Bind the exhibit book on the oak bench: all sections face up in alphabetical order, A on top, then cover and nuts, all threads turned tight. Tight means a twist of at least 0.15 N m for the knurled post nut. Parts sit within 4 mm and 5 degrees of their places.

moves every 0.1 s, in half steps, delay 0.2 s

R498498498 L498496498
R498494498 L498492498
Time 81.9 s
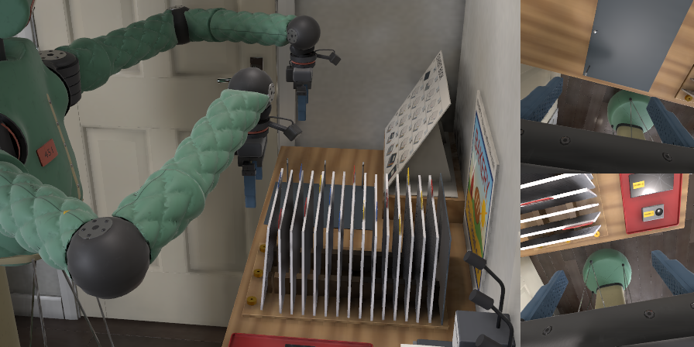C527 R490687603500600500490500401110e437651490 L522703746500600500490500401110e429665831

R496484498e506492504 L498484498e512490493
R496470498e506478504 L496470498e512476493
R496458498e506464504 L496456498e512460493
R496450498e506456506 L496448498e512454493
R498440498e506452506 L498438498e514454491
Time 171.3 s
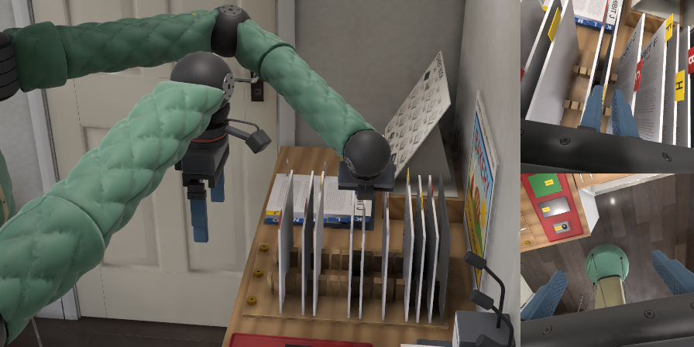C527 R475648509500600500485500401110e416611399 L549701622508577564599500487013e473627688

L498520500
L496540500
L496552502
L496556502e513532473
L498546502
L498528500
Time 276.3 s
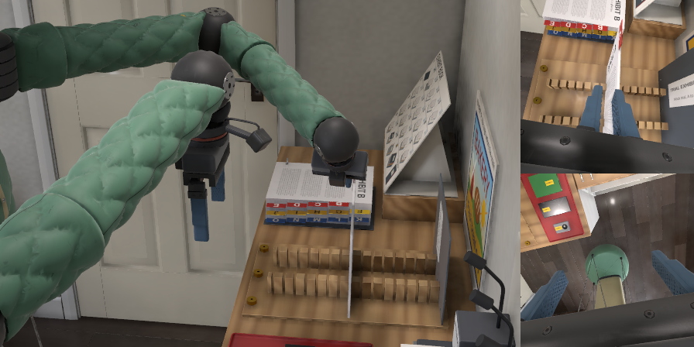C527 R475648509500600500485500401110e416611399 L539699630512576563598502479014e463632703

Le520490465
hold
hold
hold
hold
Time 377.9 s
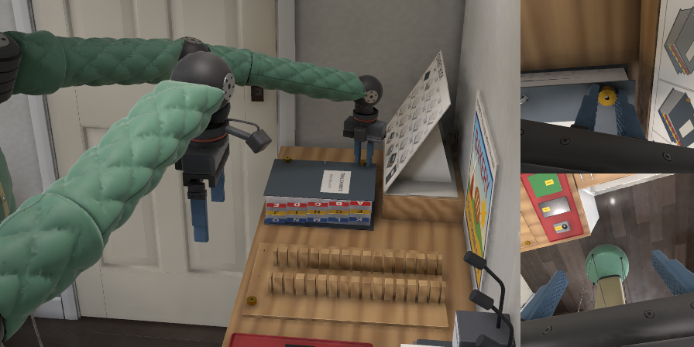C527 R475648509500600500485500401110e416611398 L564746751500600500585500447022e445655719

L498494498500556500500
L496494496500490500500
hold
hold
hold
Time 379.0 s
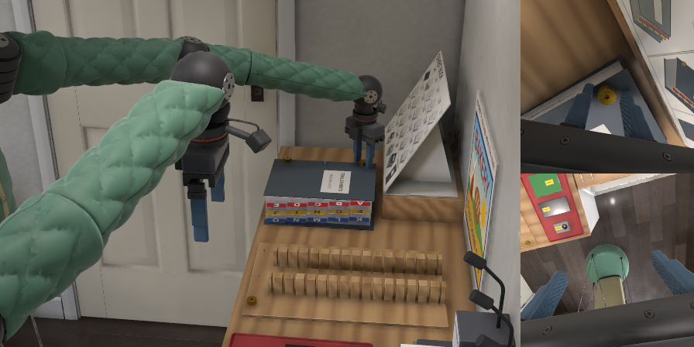C527 R475648509500600500485500401110e416611398 L564746750500600500560500420036e445655720

L463464438500494500500
L443472407500492500500e451478547
L433484383500490500500e452480541
L427492366500490500500e460490532
L424496360498490500500e467494524
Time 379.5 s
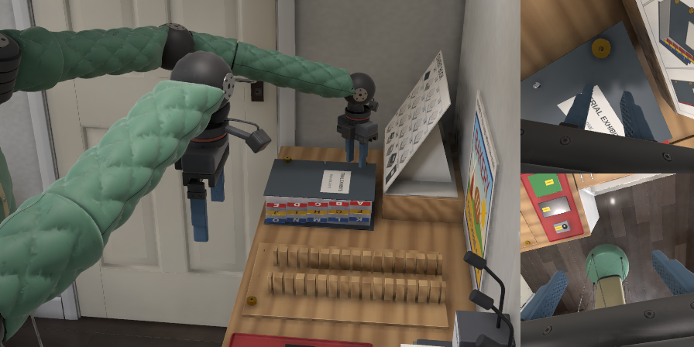C527 R475648509500600500485500401110e416611398 L556740736500600500564500423036e434649731

L420498356498492500500
L422496360498492500500
L420498356498490502500
L422498360498490502500e502504498
L420500358500492502500e510506493
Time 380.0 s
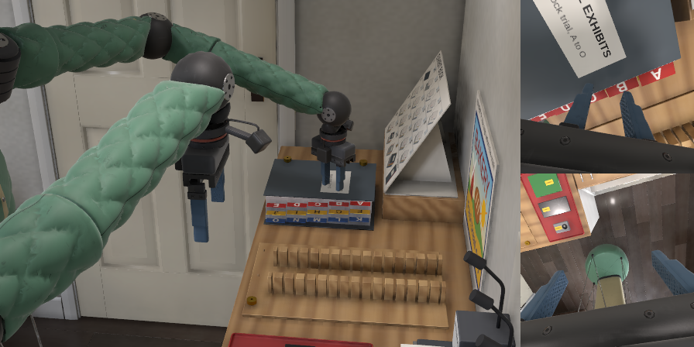C527 R475648509500600500485500401110e416611399 L537739701501600501570500429036e422645740

L420498358500492500500e515510489
L422502360498490500500e523518483
L420506356498490502500e531524476
L420514358498492502500e538530470
L422516360500492500500e544536464
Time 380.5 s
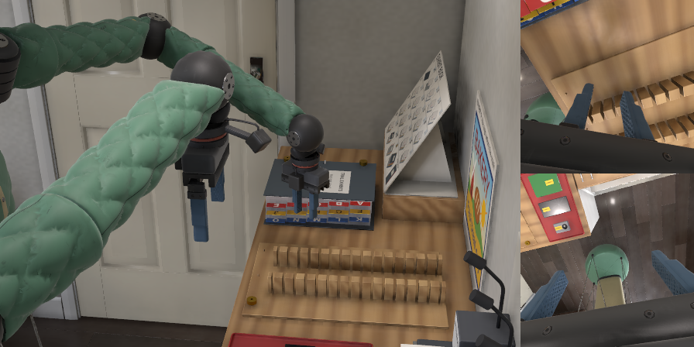C527 R475648509500600500485500401110e416611399 L517740666501600500576500435036e421646741

L424518362500490500500e548538459
L424522362500490500500e555542451
L425526366498492500500e555546447
L431526376e555548443
L447520405500498502500
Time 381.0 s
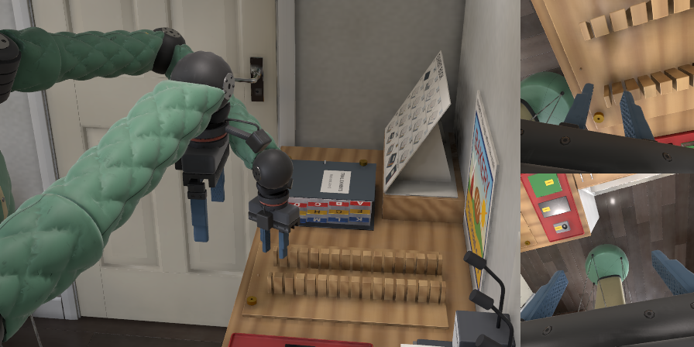C527 R475648509500600500485500401110e416611399 L498745631501600501581500441036e430653733

L462514436500498500500
L478508467
hold
L498498498
hold
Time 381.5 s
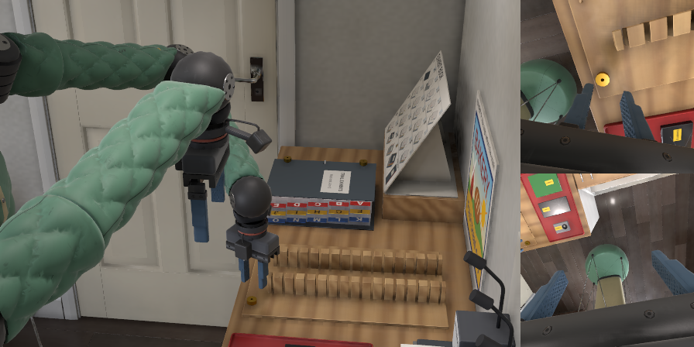C527 R475648509500600500485500401110e416611399 L488750613501600500582500443036e438661724

hold
hold
hold
L500498500
hold
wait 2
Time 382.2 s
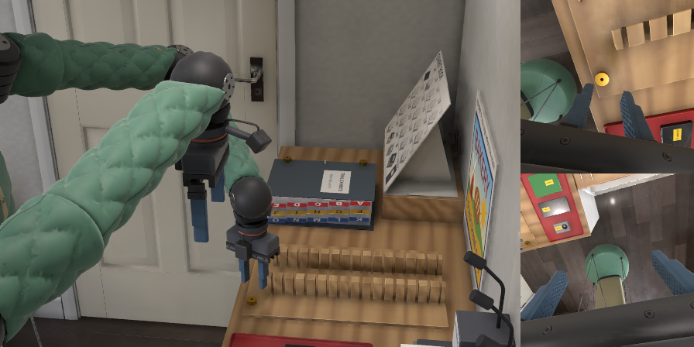C527 R475648509500600500485500401110e416611399 L488750613500600500582500443036e438661724

L494498500
L490504503500500502500
L488518503
L488532503
L492542502
L496546500
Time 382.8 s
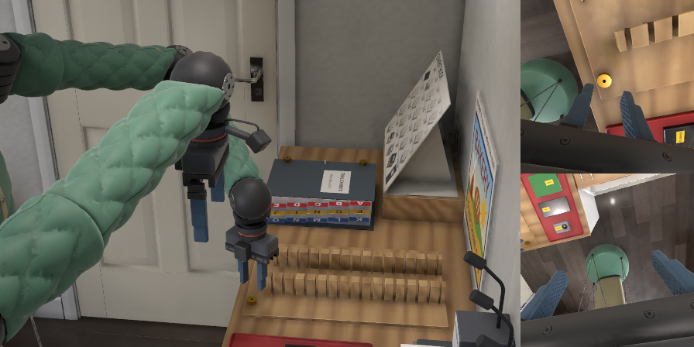C527 R475648509500600500485500401110e416611399 L487752613500600500582500443036e437662724

L498536500
L496526498e509510487
L498514498
L500508498
hold
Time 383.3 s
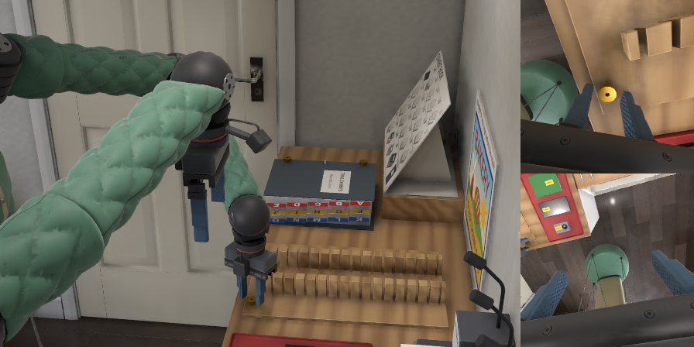C527 R475648509500600500485500401110e416611399 L486762614499600500582501443036e437666723

hold
hold
L498496500500500500464
hold
hold
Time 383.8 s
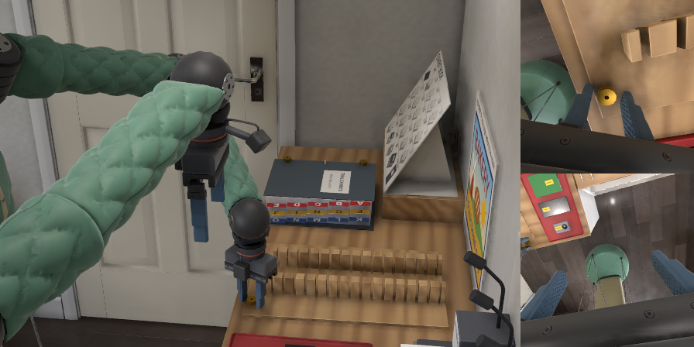C527 R475648509500600500485500401110e416611399 L486764614499600500582501443036e438667722

hold
L498488498
L498472498
L500446502500498498500
L500420506500496500500
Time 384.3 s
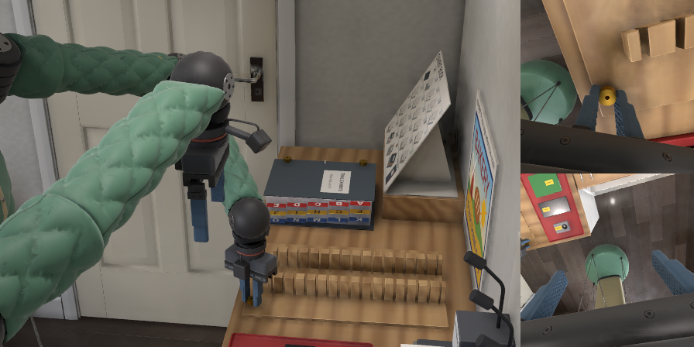C527 R475648509500600500485500401110e416611399 L486763614499600500582501443020e437666722

L505408522500488500500
L515412549500476500500e482454531
L527432583500464500500e466452542
L538454610500458500500e452460547
L545468632500454500500e445464547
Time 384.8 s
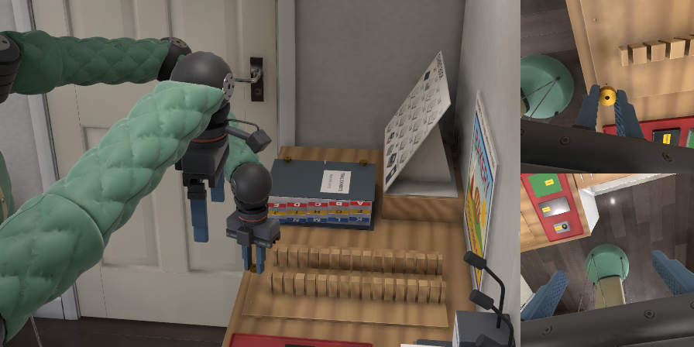C527 R475648509500600500485500401110e416611399 L489744621500600500589500454020e434658729

L548476638500452500500e446470541
L548480642502452500500e450470537
L548482638502454500500e459474528
L548486636502454500500
L548490636500454500500
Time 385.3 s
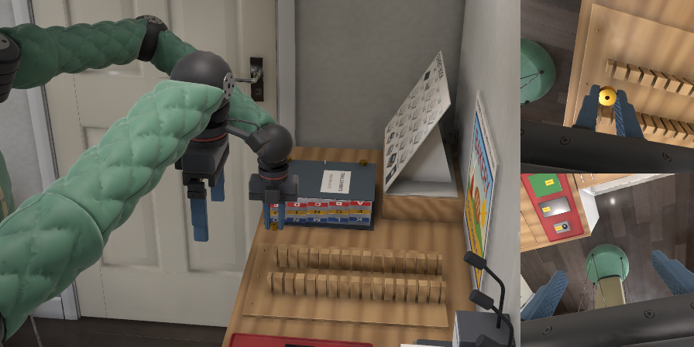C527 R475648509500600500485500401110e416611399 L501737655500600500600500493020e418647742

L548494640500452498500
L548496640502452498500
L548496640502454500500e492494504
L548494640502454500500e502494500
L548494640502452498500e512500495
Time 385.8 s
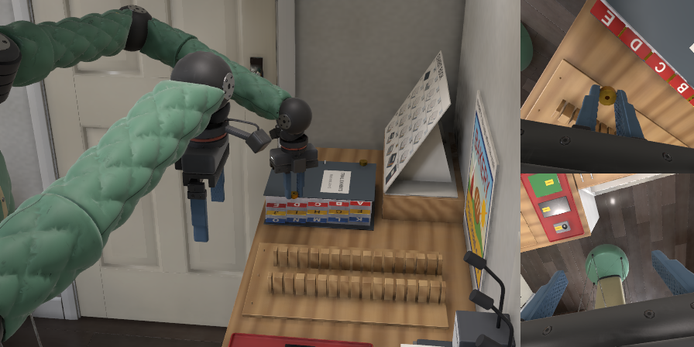C527 R475648509500600500485500401110e416611399 L514736690500600500594500534020e408642748

L548496642502452498500e514506493
L548496638500454498500e527514486
L548494636502454500500e533516482
L548494636502458500500e541516478
L545496628502464498500
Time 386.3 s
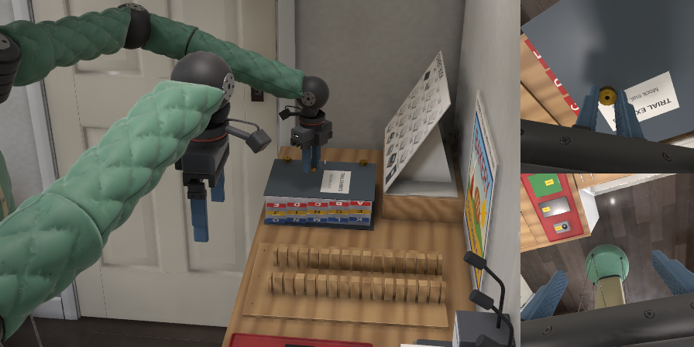C527 R475648509500600500485500401110e416611399 L527736726500600499572501569020e407641748

L538496606502476498500
L524496577502486500500
L514496541502494500500
L505494516
hold
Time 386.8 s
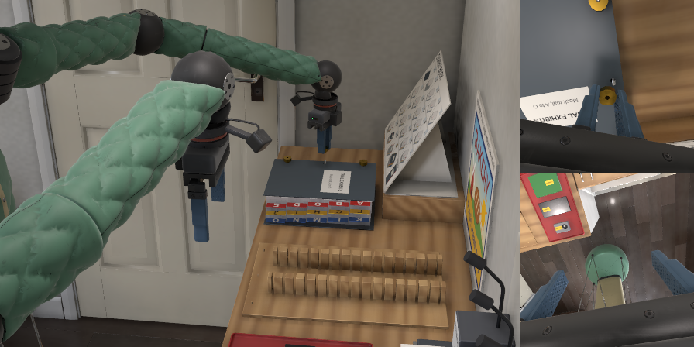C527 R475648509500600500485500401110e416611398 L537736754499600499553501585020e414644745

hold
hold
hold
L498500498
L498504498
L498512498
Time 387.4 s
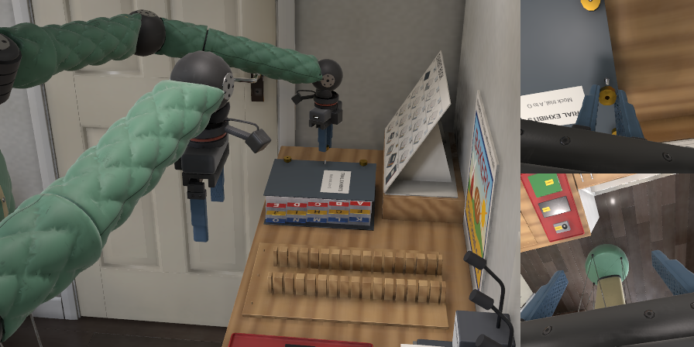C527 R475648509500600500485500401110e416611399 L538736755500600500553500585020e415644744

L498518498
L498520498
L498518498
L498514498
L498510498
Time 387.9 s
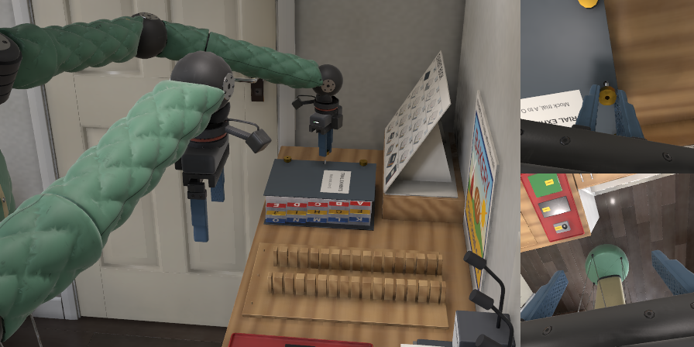C527 R475648509500600500485500401110e416611398 L538740755500600500553500585020e416646743

L498508498
L498506498
L498506498
L498506498
L496504498
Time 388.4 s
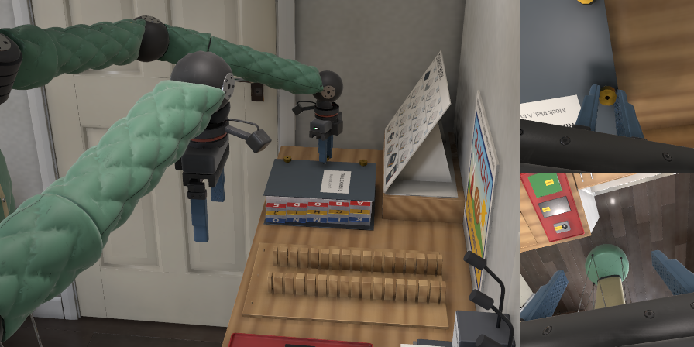C527 R475648509500600500485500401110e416611398 L538744755500600500553500585020e417648742

L498502498
hold
hold
L498500498500534500500
L500500498500570500500e521506485
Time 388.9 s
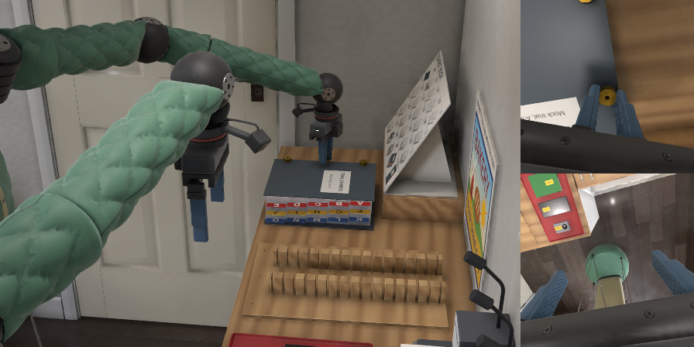C527 R475648509500600500485500401110e416611399 L538746755500600500553500585020e418649742

L500500498500596498500
L500500500500608498500
L500500500500614500500
L500500500500616500500e519510485
L500500500500614498500
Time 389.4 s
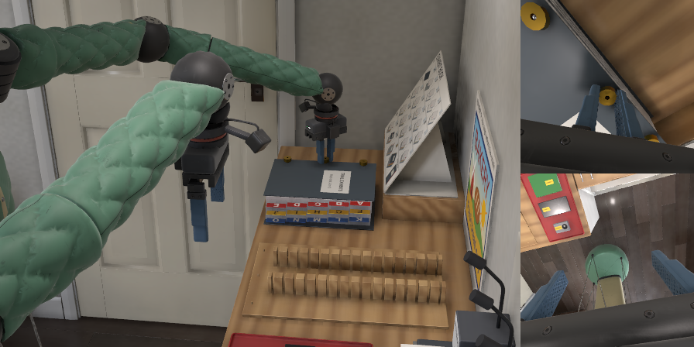C527 R475648509500600500485500401110e416611399 L538746755500600500592500540020e418648742

L500500500500616498500
L502500500500616498500
L502500500500618498500e521508487
L502500498500618498500
L502500498500616498500
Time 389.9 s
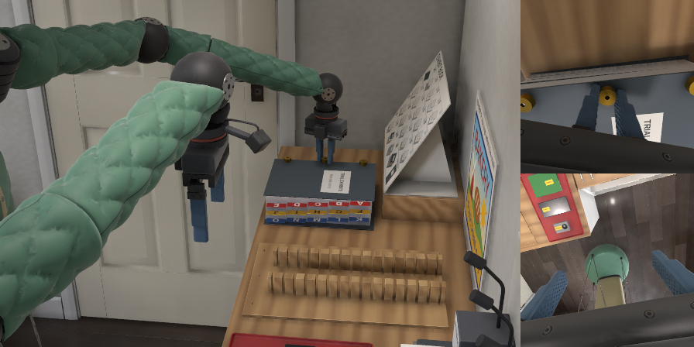C527 R475648509500600500485500401110e416611399 L538746755499600500582500443020e418649742

L502500498500614498500
L502500498500616498500e519508489
L502500498500618498500
L502500498500618498500
L502500496500618498500
